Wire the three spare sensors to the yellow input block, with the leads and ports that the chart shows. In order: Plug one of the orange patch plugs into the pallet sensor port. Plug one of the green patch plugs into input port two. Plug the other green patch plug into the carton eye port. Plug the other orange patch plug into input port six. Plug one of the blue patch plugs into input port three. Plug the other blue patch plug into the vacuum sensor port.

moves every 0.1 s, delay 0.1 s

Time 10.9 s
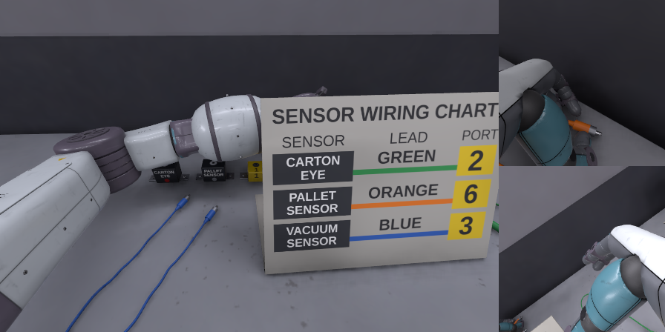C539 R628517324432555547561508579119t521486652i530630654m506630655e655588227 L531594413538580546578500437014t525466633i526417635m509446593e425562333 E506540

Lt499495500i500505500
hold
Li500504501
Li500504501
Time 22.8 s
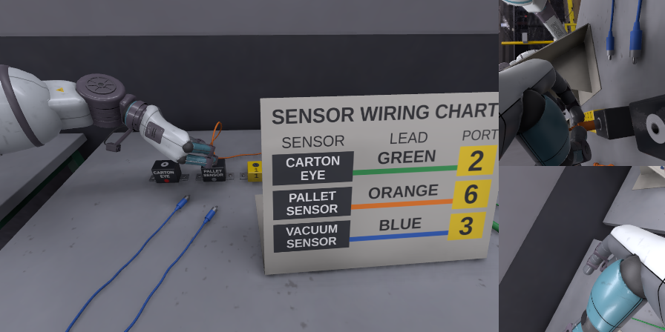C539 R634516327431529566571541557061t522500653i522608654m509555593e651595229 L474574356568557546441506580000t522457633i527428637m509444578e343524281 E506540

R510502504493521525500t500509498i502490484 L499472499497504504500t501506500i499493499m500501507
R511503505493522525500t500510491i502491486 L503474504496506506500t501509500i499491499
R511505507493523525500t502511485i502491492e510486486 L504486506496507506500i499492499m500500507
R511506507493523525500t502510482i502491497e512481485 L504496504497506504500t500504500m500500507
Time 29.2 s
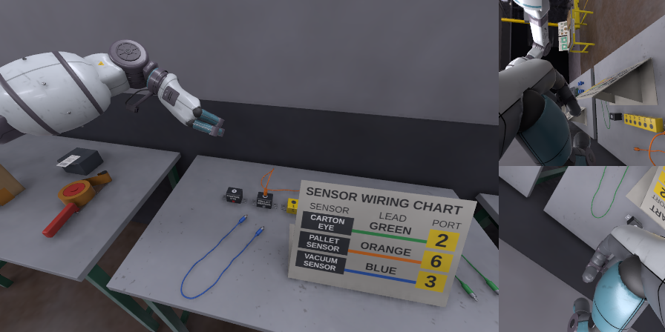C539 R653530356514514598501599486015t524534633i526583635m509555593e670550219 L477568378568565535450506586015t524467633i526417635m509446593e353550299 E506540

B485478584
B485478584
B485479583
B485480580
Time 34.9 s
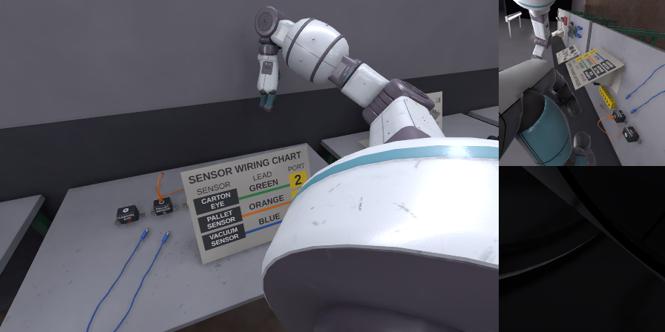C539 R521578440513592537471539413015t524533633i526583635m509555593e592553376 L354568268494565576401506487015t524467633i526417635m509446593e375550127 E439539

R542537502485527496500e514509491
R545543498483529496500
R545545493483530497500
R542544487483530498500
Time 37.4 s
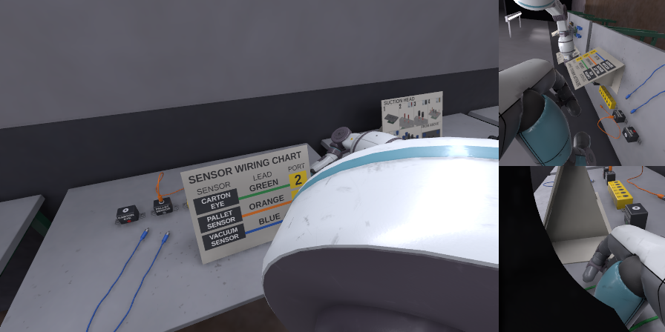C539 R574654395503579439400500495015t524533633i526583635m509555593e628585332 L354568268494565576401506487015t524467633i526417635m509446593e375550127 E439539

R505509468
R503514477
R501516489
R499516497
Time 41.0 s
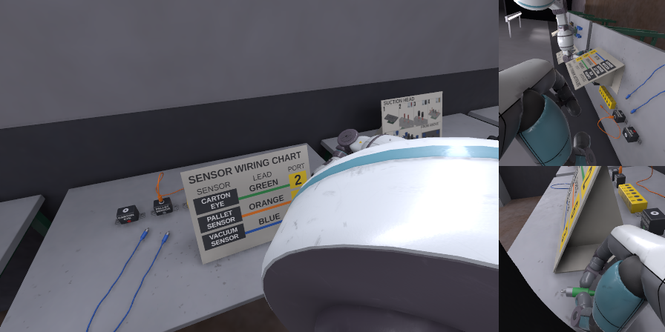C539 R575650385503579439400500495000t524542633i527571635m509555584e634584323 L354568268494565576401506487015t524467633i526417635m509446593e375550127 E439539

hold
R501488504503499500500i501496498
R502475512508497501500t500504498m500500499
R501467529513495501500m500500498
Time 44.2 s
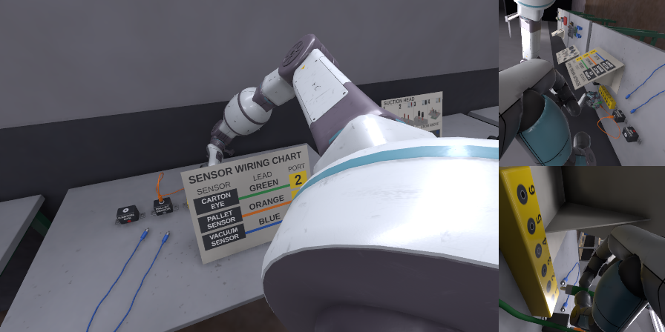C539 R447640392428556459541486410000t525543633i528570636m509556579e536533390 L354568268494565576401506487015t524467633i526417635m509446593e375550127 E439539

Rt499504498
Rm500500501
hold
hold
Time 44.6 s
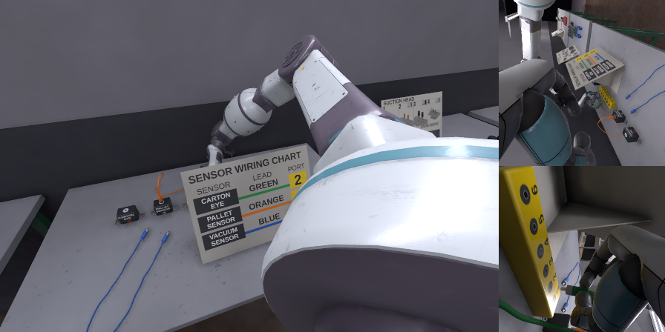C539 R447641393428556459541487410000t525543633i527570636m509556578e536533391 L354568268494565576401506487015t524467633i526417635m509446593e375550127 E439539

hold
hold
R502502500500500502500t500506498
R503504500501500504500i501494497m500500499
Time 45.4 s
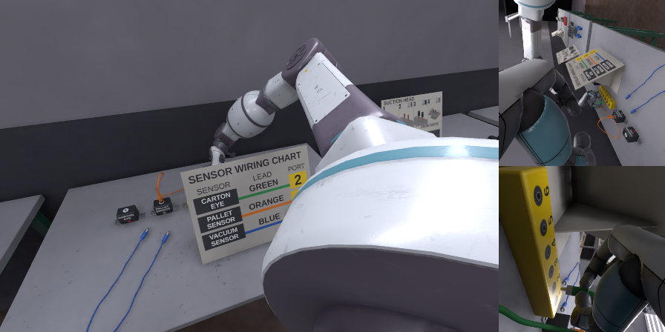C539 R448642392424551460542491410000t525543634i527570636m509556579e538535391 L354568268494565576401506487015t524467633i526417635m509446593e375550127 E439539

R500506500
R499504500
R500504500500500501500
R500504500
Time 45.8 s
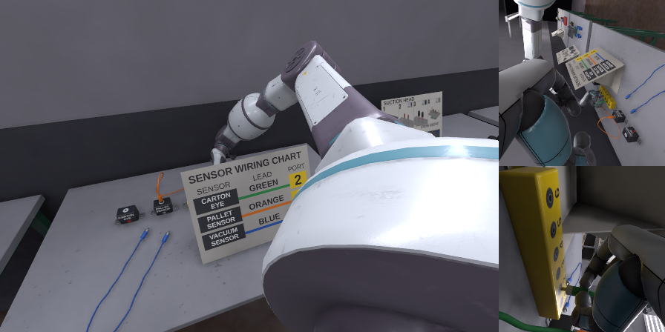C539 R449644392424550460542491410000t525543634i527570636m509556579e538536391 L354568268494565576401506487015t524467633i526417635m509446593e375550127 E439539

hold
Rt501507497i502493496
Rt501508496i502492495
Rt501509496i502491495
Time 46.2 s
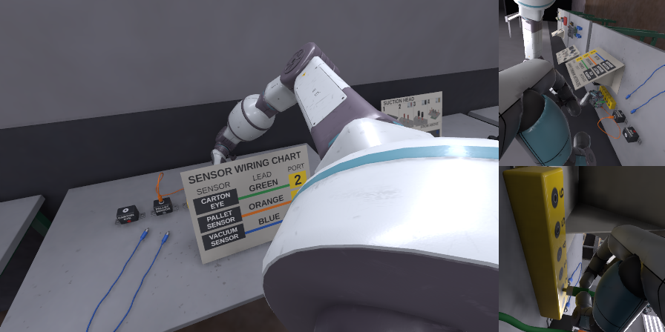C539 R448645393423550460542492410000t524543634i527570636m509556579e537537391 L354568268494565576401506487015t524467633i526417635m509446593e374550127 E439539

Rt502512494i502488493
Rt503518490i503482489m500500501
Rt503521488i504480487
R500503500m500499500
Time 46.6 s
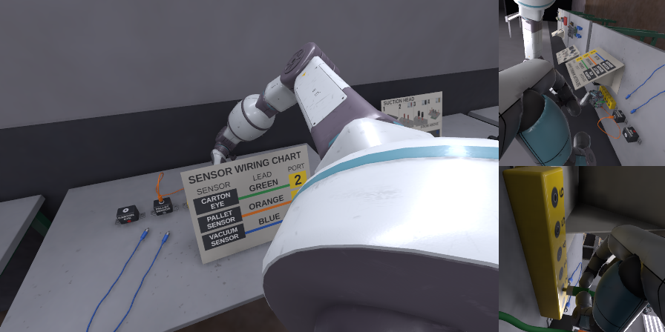C539 R448645393423550460542492410000t524543633i528570636m509556579e537537391 L354568268494565576401506487015t524467633i526417635m509446593e375550127 E439539

R500504500m500500499
R500506500
R500508500
R500510500
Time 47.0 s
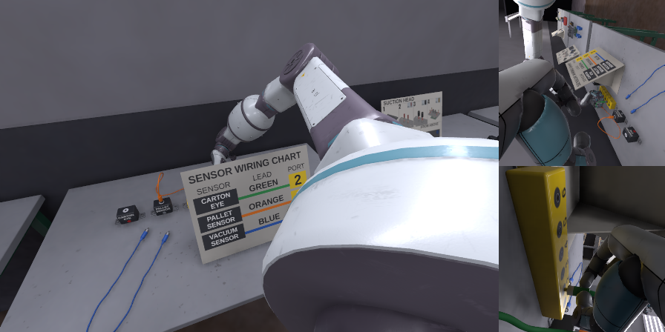C538 R448646393423550460542492410000t523544633i527571636m509556579e536537391 L354568268494565576401506487015t524467633i526417635m509446593e374550127 E439539

R500511500e489501500
R500511500e487499500
R500509500e488499500
hold
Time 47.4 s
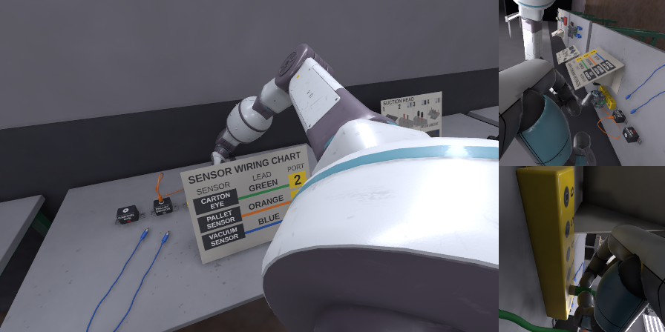C538 R448648393423550460542492410000t522544632i527571637m509556579e533537391 L353568268494565576401506487015t524467633i526417635m509446593e374550127 E439539

hold
hold
R501504500
R500501500
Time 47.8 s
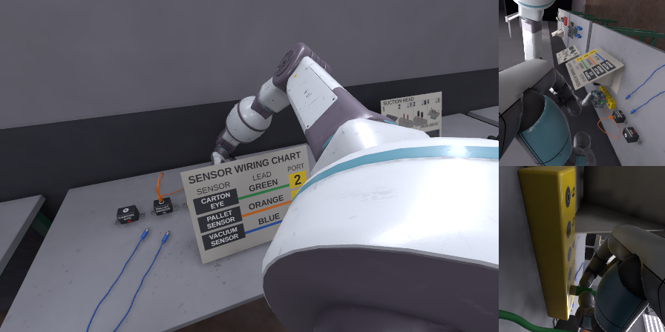C538 R448648393423550460542492410000t521545632i527571637m509556579e532537391 L353568268494565576401506487015t524467633i526417635m509446593e374550127 E439539

R500500500
R500498500
hold
Rt505519491i504480488
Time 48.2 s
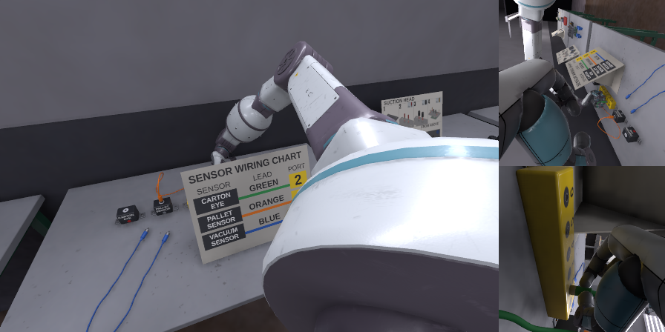C539 R448648392423550460542492410000t522544633i527571637m509556579e533536391 L354568268494565576401506487015t524467633i526417635m509446593e375550127 E439539

Rt505519490i504480487
Rt505520489i505479486
Rt505519490i504480487m500500499
Rt504517492i503482489
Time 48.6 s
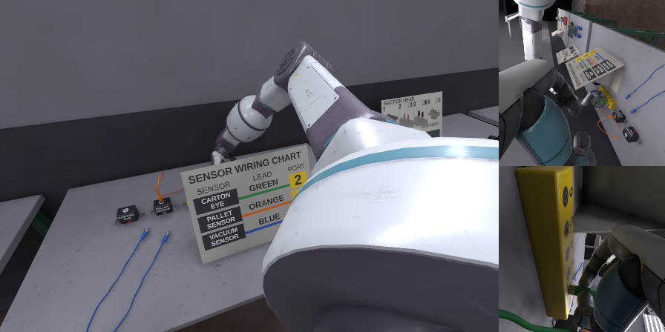C539 R448648393423550460542492410000t522545633i527571637m509556579e533536391 L354568268494565576401506487015t524467633i526417635m509446593e375550127 E439539

R500500500t504518491i504481488
Rt504512494i503487491m500499503
Rt503501498i501499496m500498509
Rt502494500i499507498m500499509
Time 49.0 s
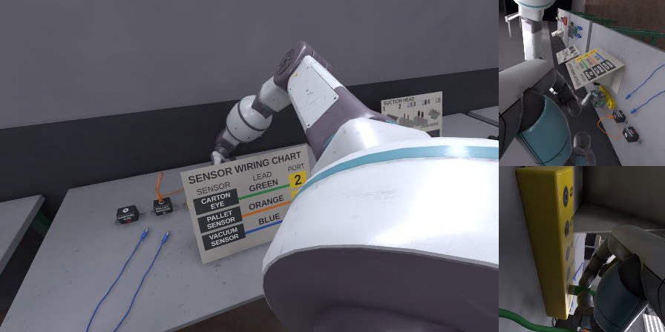C539 R448648393423550460542492410000t523544633i528571636m509555581e533536391 L354568268494565576401506487015t524467633i526417635m509446593e375550127 E439539

Rt502492501i499509499m500498510
Rt501492501i498509500m500501508
Rt500496500i499504500
Rt500499500
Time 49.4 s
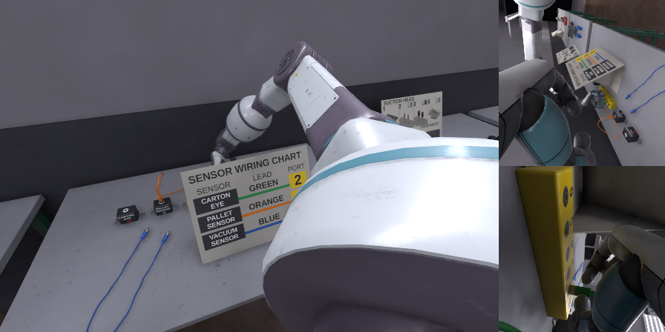C539 R448648393423550460542492410010t525537633i526580635m509554592e533536391 L354568268494565576401506487015t524467633i526417635m509446593e375550127 E439539

R501500500t500498500i500501500
R505495503t500497500i500503500
R512488507500500499500
R520479512501501496500
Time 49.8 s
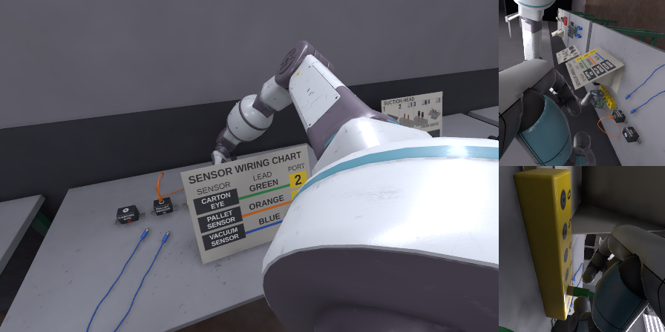C539 R449646393423550460542492410013t524535633i526582635m509555593e534536391 L354568268494565576401506487015t524467633i526417635m509446593e375550127 E439539

R527474516503502492500
R534469523505502487500e545485495
R540468528506503481500e556497493
R543473529507505476500e549495492
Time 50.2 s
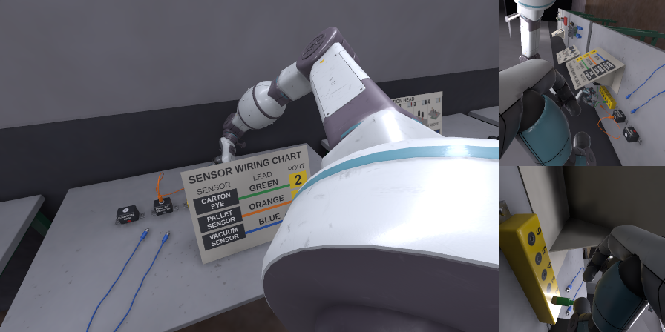C539 R464634403432565466537491408015t524534633i526583635m509555593e553530389 L354568268494565576401506487015t524467633i526417635m509446593e375550127 E439539

R542479527508506474500e531487493
R544486523509506473500
R546488520509506472500
R551491518509506471500
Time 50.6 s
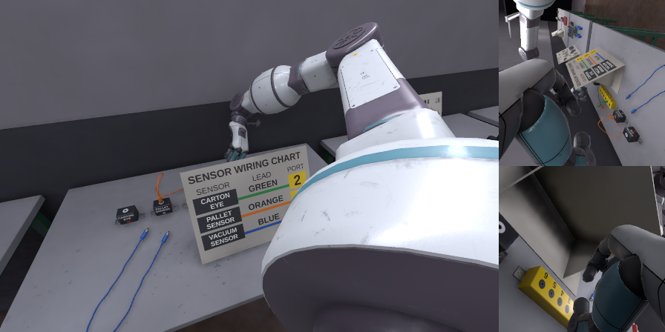C539 R483629413458588480525491404015t524534633i526583635m509555593e565525386 L353569268494565576401506487015t524467633i526417635m509446593e374550127 E439539

R557492517508507469500e504475494
R561494518508507468500
R561496519508507467500
R558496521508507467500
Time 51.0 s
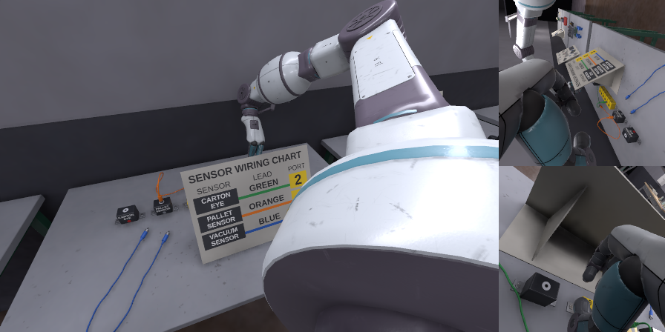C539 R505626420491599492514493401015t524534633i526583635m509555593e567517384 L354568268494565576401506487015t524467633i526417635m509446593e374550127 E439539

R556500521507507468500
R550504519506506472500
R540505514505504479500
R528505509503502487500
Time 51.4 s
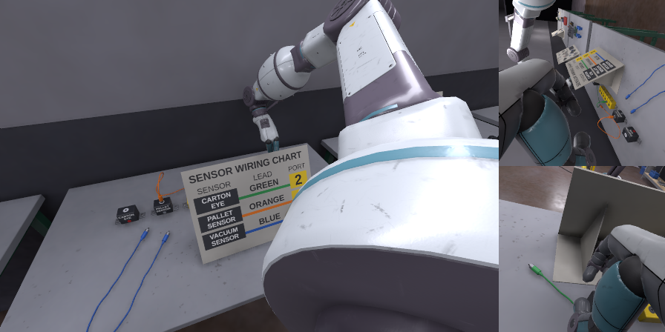C539 R529627428530595499503498400015t524534633i526583635m509555593e558509384 L354568268494565576401506487015t524467633i526417635m509446593e375550127 E439539

hold
R505501501
hold
R500500499500500499500
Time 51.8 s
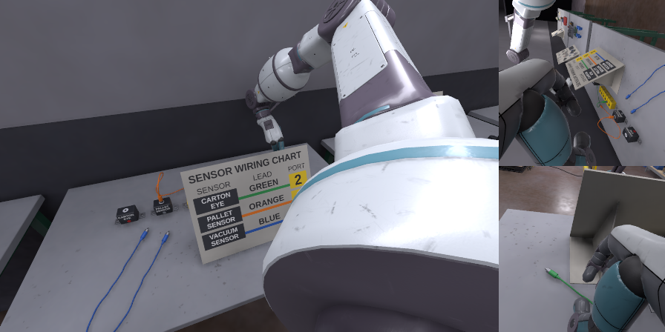C539 R534628429537593501502500400015t524534633i526583635m509555593e555509384 L354568268494565576401506487015t524467633i526417635m509446593e375550127 E439539

R502503497500501499500
R507510492500502499500
R514520485499505498500
R520529477497512496500
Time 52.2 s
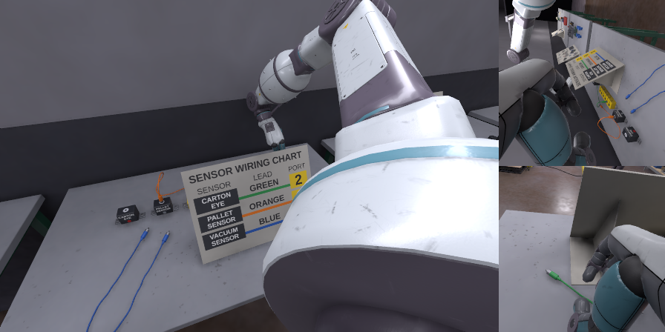C539 R536630427538592500500500400015t524534633i526583635m509555593e555509384 L354568268494565576401506487015t524467633i526417635m509446593e375550127 E439539

R522536473496518493500
R520540472495521492500
R516538475495519493500
R511531480496514495500
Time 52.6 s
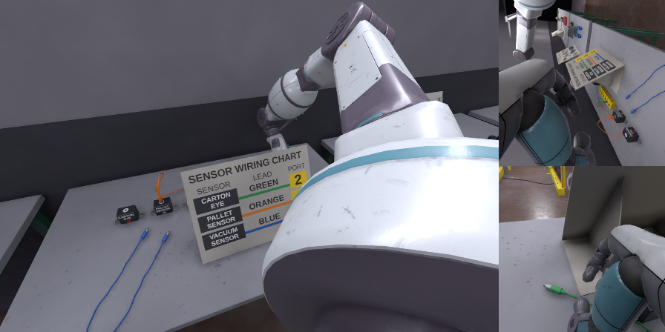C539 R544644415546588484475495403015t524534633i526583635m509555593e559518386 L354568268494565576401506487015t524467633i526417635m509446593e375550127 E439539

R506521488498508497500
R502510494
hold
hold
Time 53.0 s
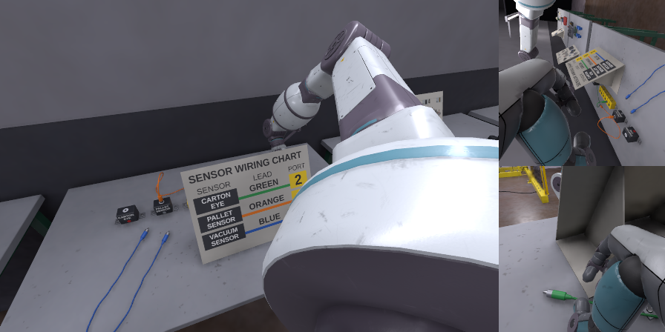C539 R547652410547585477465494407015t524534633i526583635m509555593e561526387 L354568268494565576401506487015t524467633i526417635m509446593e375550127 E439539

hold
R507503495500499500500
R515507490500498500500
R522512486500496499500
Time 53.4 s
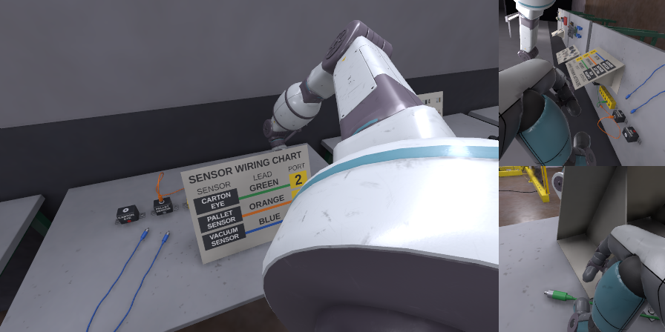C539 R549652409547585477466494406015t524534633i526583635m509555593e562525387 L354568268494565576401506487015t524467633i526417635m509446593e375550127 E439539

R522515486500495499500
R516517490
R508517495
R503515499
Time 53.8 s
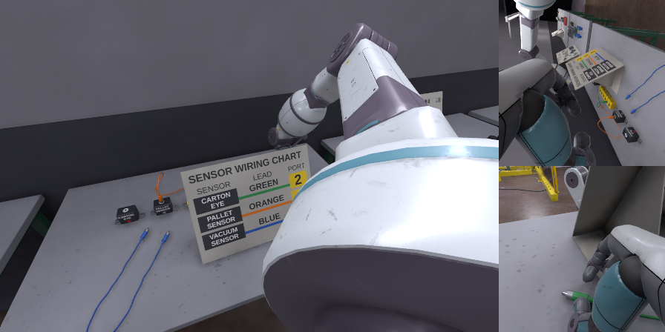C539 R556659405549585480470494405015t524534633i526583635m509555593e564526386 L354568268494565576401506487015t524467633i526417635m509446593e375550127 E439539

R501512500
R500507500
Rt498500501i500499500
Rt497504501i500495500
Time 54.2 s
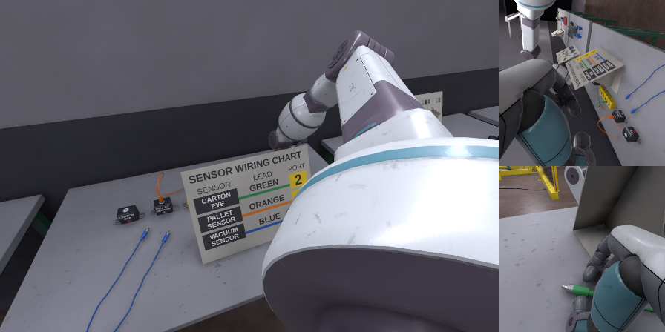C538 R557662405550585480470495405014t527534632i526583635m509555593e565530387 L354568268494565576401506487015t524467633i526417635m509446593e375550127 E439539

hold
Ri501495500
Ri501495500
hold
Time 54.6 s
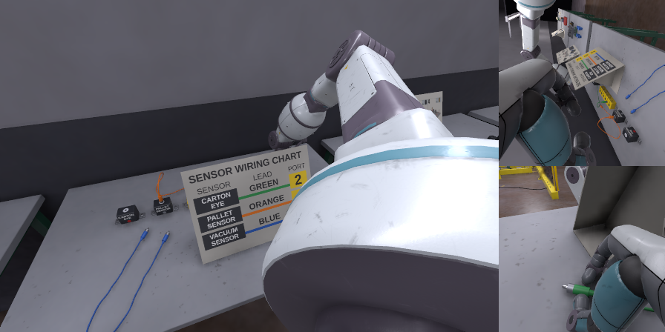C539 R557662405549585481471495405009t527537632i526578635m509555593e565530387 L354568268494565576401506487015t524467633i526417635m509446593e375550127 E439539

Ri500495500
Rt497502501i500495500
hold
Rt498503501i501495500
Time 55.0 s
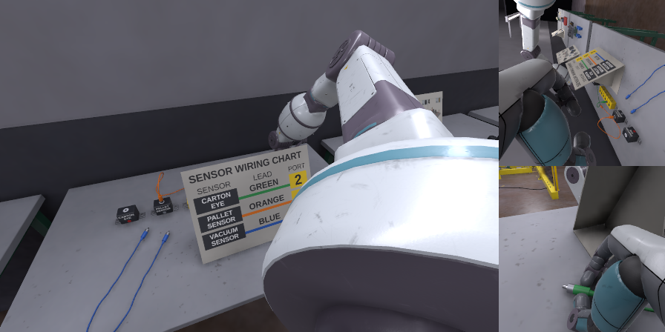C538 R557662405549585481470495405004t527539632i527572635m509555593e565530387 L354568268494565576401506487015t524467633i526417635m509446593e375550127 E439539

Rt498503501i501495500
Rt498499501i500500499
Rt498501500i500499498m500499499
Rt498503499i500497497m500499496
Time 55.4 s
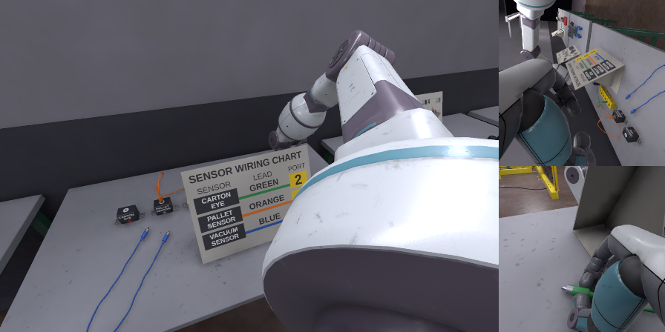C538 R557662405549585480470495405003t527539632i527570635m509555593e565530387 L354568268494565576401506487015t524467633i526417635m509446593e375550127 E439539

Rt498504499
Rm500500496
R500502499t498505500i501496499m500500496
R500498499m500500496
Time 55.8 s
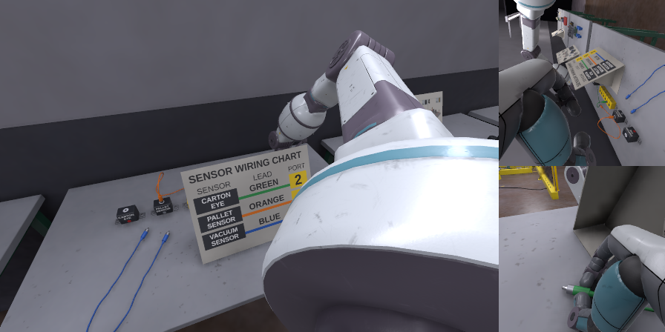C539 R557662405549585480470495405001t527540631i527569634m509554589e565530387 L354568268494565576401506487015t524467633i526417635m509446593e375550127 E439539

R500494499499500500500m500500496
R499490500t499505499i500495498m500500496
R498487500t500504499i500496499m500500496
R497484500t501502500i500498500
